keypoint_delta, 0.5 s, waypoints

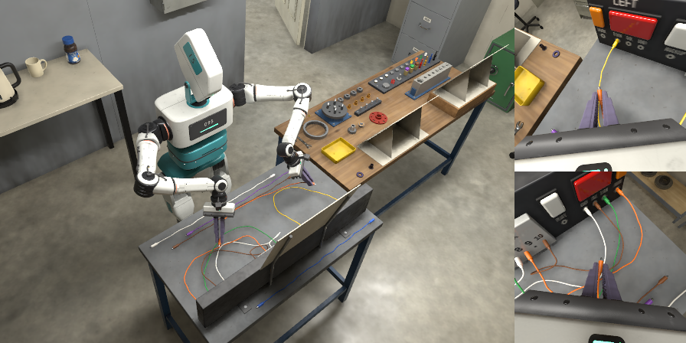R -91 1620 1077, 3 88 -47, -99 8 9, 10. L 333 1617 1423, 56 83 0, -20 14 -97, 10. Base. Camera 1716, 3 74 68, 100 -4 0

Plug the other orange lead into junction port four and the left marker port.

R648508552560496534584497511 L616506508488500471501499443 B500500500
